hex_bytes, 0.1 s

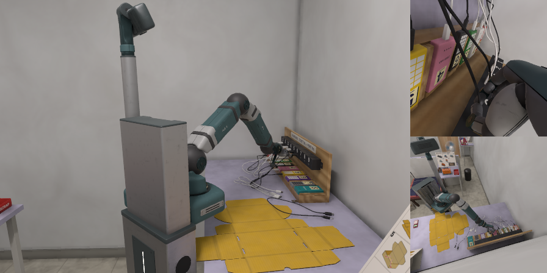R 477 435 1531, 93 34 16, -17 0 99, 0, tips 18 38 106, 19 51 107, 6 43 70. Base. Camera 580, -1 20 98, 100 3 0

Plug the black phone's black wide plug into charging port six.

7F17EE8338067EA80AFF98008008008008008008018017EB800800800
